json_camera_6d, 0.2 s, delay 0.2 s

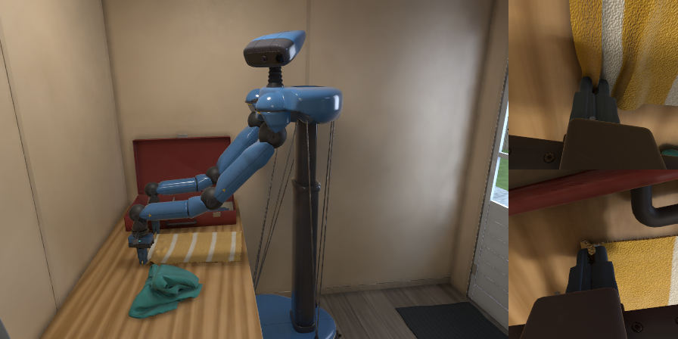R -501 315 1709, 1 96 27, 100 -4 8, 5. L -486 398 1461, 1 96 27, 100 1 -7, 4. Base. Camera 785, -2 -96 -27
{"right": {"position": [-0.501, 0.315, 1.709], "rotation": [-0.090, -0.266, 0.960, 0.996, -0.037, 0.083], "gripper": 0.005}, "left": {"position": [-0.486, 0.398, 1.461], "rotation": [0.072, -0.271, 0.960, 0.997, 0.012, -0.071], "gripper": 0.004}, "base": [0.000, 0.000, 0.000]}

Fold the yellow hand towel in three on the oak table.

{"right": {"position": [-0.501, 0.315, 1.709], "rotation": [-0.088, -0.267, 0.960, 0.996, -0.037, 0.081], "gripper": 0.004}, "left": {"position": [-0.481, 0.403, 1.462], "rotation": [0.073, -0.272, 0.960, 0.997, 0.003, -0.075], "gripper": 0.000}, "base": [0.000, 0.000, 0.000]}
